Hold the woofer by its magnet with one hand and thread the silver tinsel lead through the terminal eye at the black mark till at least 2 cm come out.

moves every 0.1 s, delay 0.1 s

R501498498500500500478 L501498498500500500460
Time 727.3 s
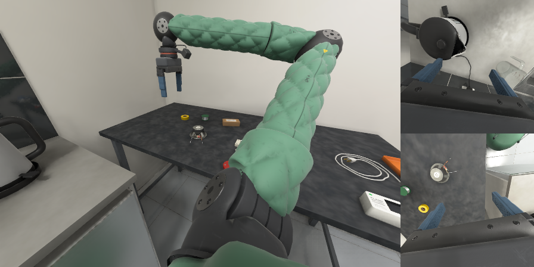C529 R472528394500600500466500406110e596490375 L321518309500600500466500406110e367484192

R501499499500501500500 L504498499501498500460
R503500501500503500500 L509498500501495500460
R506501504499506500500 L519497501502488499500
R509502507499509500500 L531496503503481497500
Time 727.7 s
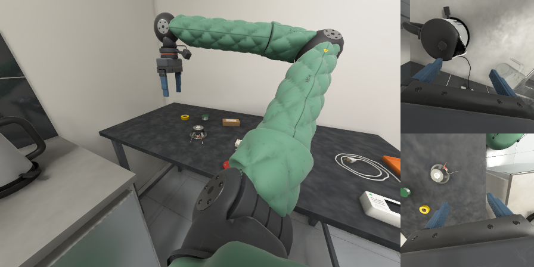C529 R473529395501600500463500407088e596490374 L324517310500600501471501404110e367483192

R512504511498513499500 L543496506504472495500e506490495
R515505514498516499500 L554498508505464493460e509486494
R518508519497521498500 L563500509505458490460e511483493
R521510521496524498500 L566503509503456488460e512484495
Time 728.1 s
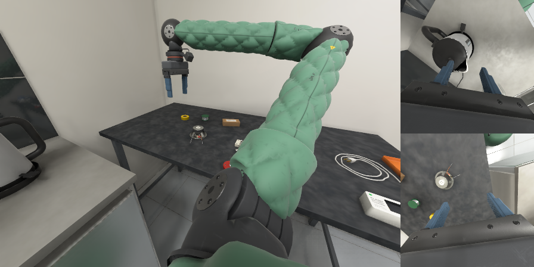C529 R477531400501600496445498416088e599488371 L343517313506600508515507401051e370478187

R523512524496527498500 L567504509501455485471e513483498
R523514524496528498500 L567507509499455484500e515482500
R522515523496528498500 L565509508497455483500e517481502
R522517523496527498500 L564512507495455482500e518481505
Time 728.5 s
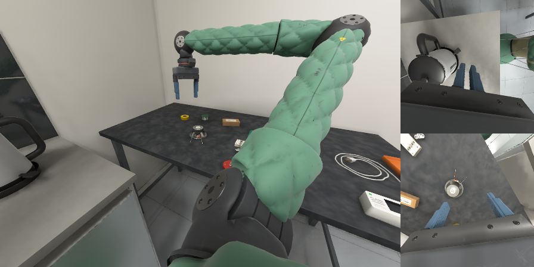C529 R486537411501599489417495445088e601484365 L370520318518597516573498432012e376469183

R522518522497528498500e501502501 L565514506492455480500e520480507
R520520521497528498500e505514508 L565515505490455479500e522479510
R518523519496527498500e503511507 L565518504487454479500e525478512
R517525517496527498500 L565520503485454479500e527479514
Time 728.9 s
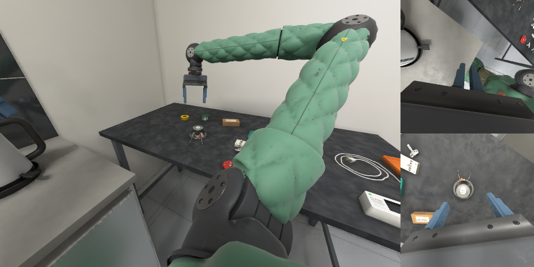C529 R495546421498599483402495482088e603485363 L397526321532592521595469492012e386459184

R514525512497525498500 L564522500482455478500e528479517
R509524507497522499500 L560523497480456478500e528481519
R506522503497519499500 L561525496477455477500e531481523
R504519501498516499500 L559526496476457478500e531484525
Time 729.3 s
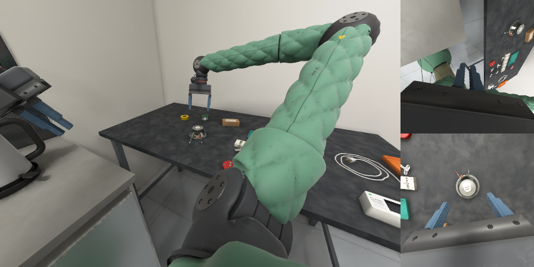C529 R499558426494598479402498518088e603484362 L423537322546586523563450560012e398449188

R502516499499513499500e497502505 L557528494474458478500e530486527
R500513497499511499500e500508508 L556531492471458478500
R500508497499508500500e502513510 L549527491473463481500
R500504498499505500500e503515510 L538522491477470485500
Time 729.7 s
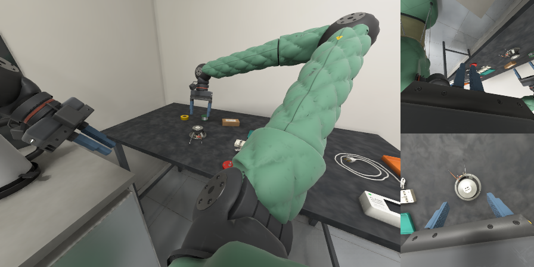C529 R500565426491597478407500536088e603484362 L447549320558578523499472596012e412442197

R500501498e502512509 L527516492483478489500
Re499507507 L517510494489487493500
L508504496495494496500
L504501497498498498500
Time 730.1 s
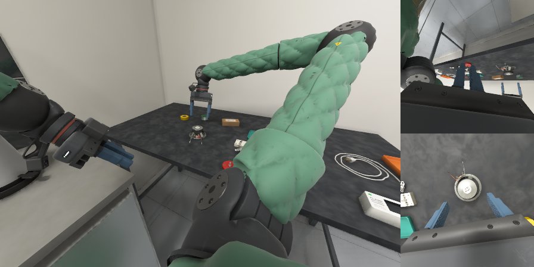C529 R499566425491597477408500539088e604488363 L457556318563574523469497595012e419439202

R500498499 L501499498
hold
hold
hold
hold
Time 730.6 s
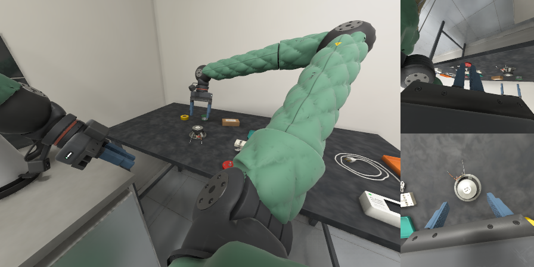C529 R499566426491597477408500539088e604488363 L458556318563574523468498595012e419440203

R501497497 L501498498
L501497497
hold
hold
R500498499
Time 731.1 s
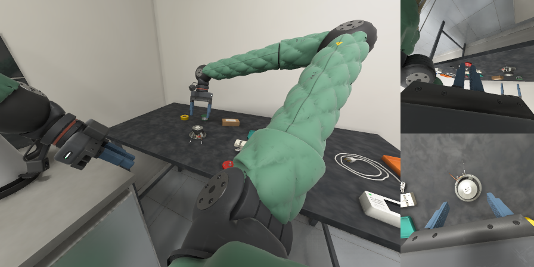C529 R500566425491597477408500539088e604488363 L458556317563574523468498595012e419439202

hold
L500499499
R501498498 L499499501501499501500
L497500504501496502500e500502506
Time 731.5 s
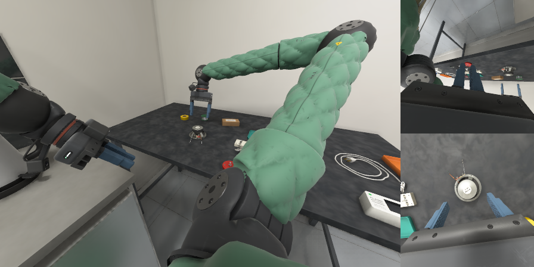C529 R499566425491597477408500539088e604488363 L458556317563574523468498595012e419439202

L494501508502494503500e499502505
L490502512504492505500e499502505
L487501516505490506500e499502505
L484500520506487506500e499502505
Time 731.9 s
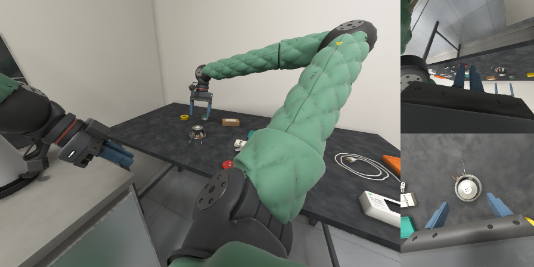C529 R500565425491597477408500539088e604488363 L455557321558576530461493592012e419439202

L480499523508485506500e499502505
L476497525509483507500e498502504
L473494526510482508500e498502504
L470491527512480508500e499502504
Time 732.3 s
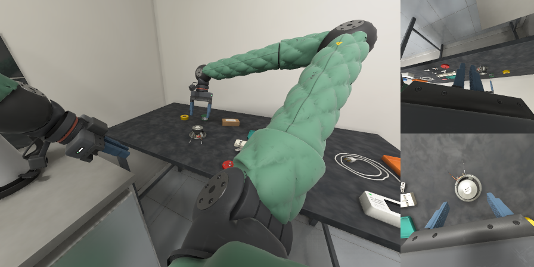C529 R500565425491597477408500539088e604488363 L446557331543577548444480581012e418440202

L469487526513480507500e499502504
L466483525514479507500e498502504
L465479524516479507500
L465476521517480506500
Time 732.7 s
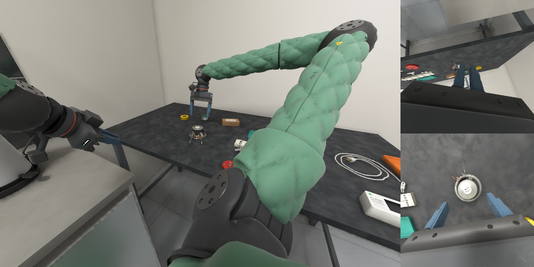C529 R500565425491597477408500539088e604488363 L433553342518570570427461557012e417440201

L467475517517481505500
L468472514517481504500
L469470510517482504500e499502505
L472470506517484503500e500501505
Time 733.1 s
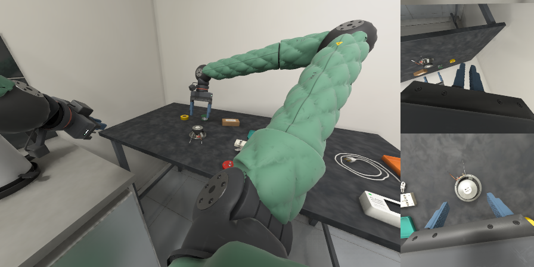C529 R500566425491597477408500539088e605488363 L418543350492551585419446524012e416440200

L476471503516486503500e499502506
L479473501515488502500e498502506
L482476500513490502500e499503506
L486479498511492502500e499503506
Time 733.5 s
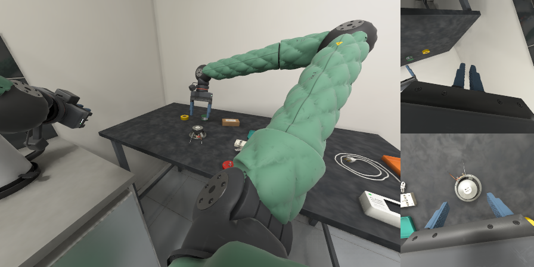C529 R500566425491597477408500539088e605488363 L407531353471530591420441494012e415440200

L490483498509493502500
L493487497506495501500
L496492498504497500500
L499495498502499500500
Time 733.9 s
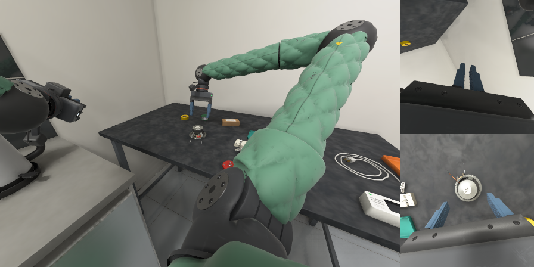C529 R500565425491597477408500539088e605488363 L402524353462518591422441479012e415440199

hold
hold
hold
R500502498
R499508496
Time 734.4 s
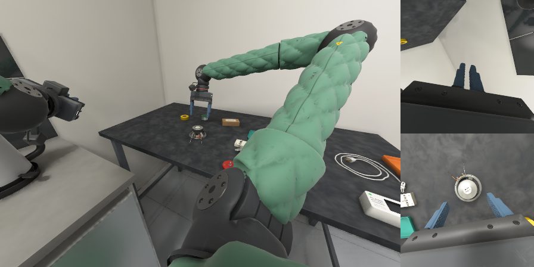C529 R500565425491597477408500539088e605488363 L402523352461517591422441477012e415441199

R497517493
R496524491
R497526491
R498524493
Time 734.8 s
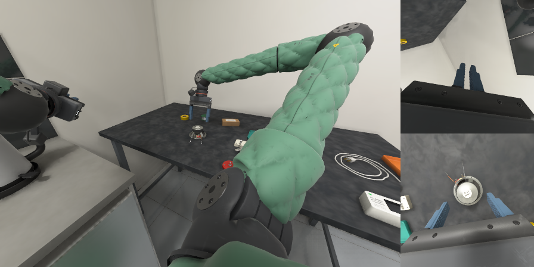C529 R498573423491597477408500539088e604489365 L402523352461517591422441477012e415441199

R498520494
R499515495
R500509496
R500505497
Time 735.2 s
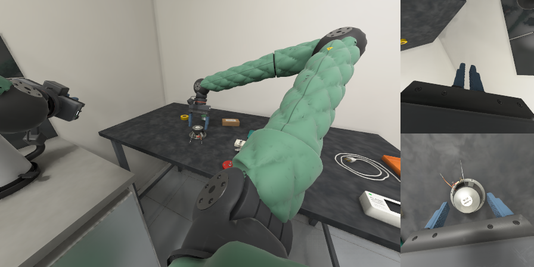C529 R497582421491597477408500539088e604491367 L402523352461517591422441477012e415441199

R500501498
R500499498
hold
hold
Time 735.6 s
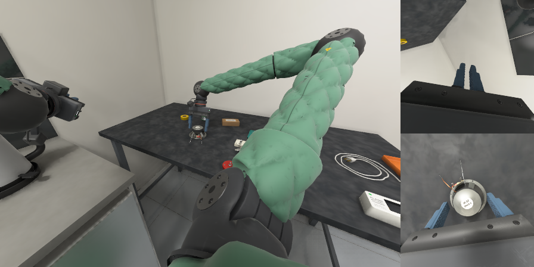C529 R497584420491597477408500539088e603491367 L402523352461517591422441477012e415441199

R500498499501500500460
R500498499501500500460
R501498499500500500460
R501498499500500500460
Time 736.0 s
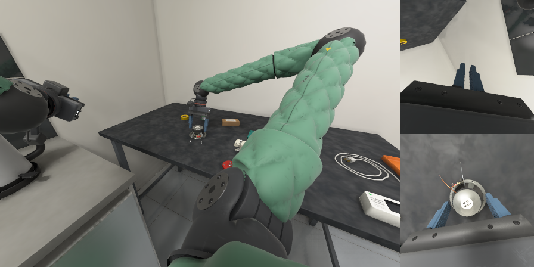C529 R497584420491597478408500539071e603491367 L402523352461517591422441477012e415441199

R501499499500500500460
R501499499500500500490
R501499499500500500490
R501499499500500500490
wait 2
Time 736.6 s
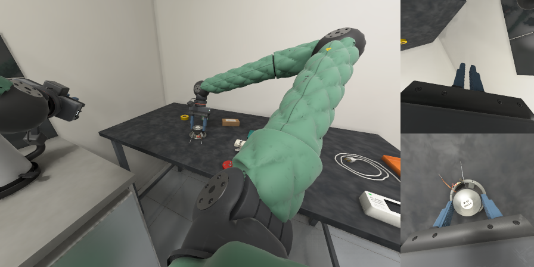C529 R497584421491597478408500539063e603491367 L402523353461517591422441477012e415441199

hold
hold
R500494498 L501499498501500500500
R500489498 L502499498503500499500
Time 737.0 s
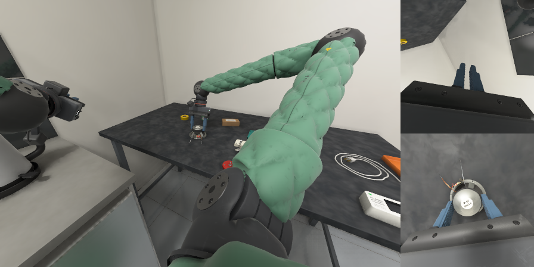C529 R497584421491597478408500539063e603491367 L402523353461516591422441477012e415441199

R498478497 L503500499505501498500
R495468495500499500500 L505500498507501497500e480514508
R488456492500497500500 L507501498510501496500e474519510
R481450488500494500500 L509501499513502496500e467525512
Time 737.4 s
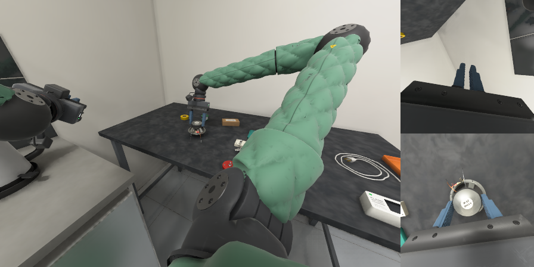C529 R495574419491597478407500538063e604489365 L404524352462510592420446473012e409444199

R471448483500491500500 L510503499515502495500e462531515
R462446479500490500500 L511503499517502494500e460536517
R456450476499489500500 L511503499518502493500e462538519
R453453473499489501500 L512503498518503494500e465539522
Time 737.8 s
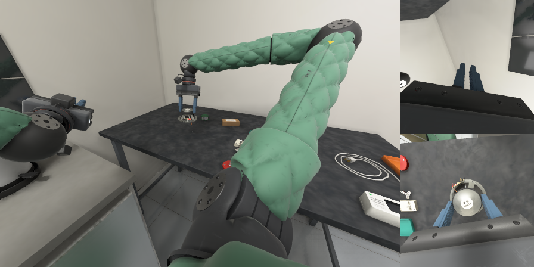C529 R482553412495597477403501526063e599486368 L408525353465493593416459465012e395455202

R450457471500489501500 L513503498518503494500e469539523
R448458470500489501500e458491525 L514502497519503494500e473540525
R446461469500489501500e452488524 L513503497519503493500e476541527
R446464469500489501500e449484520 L512502497518503493500e479539527
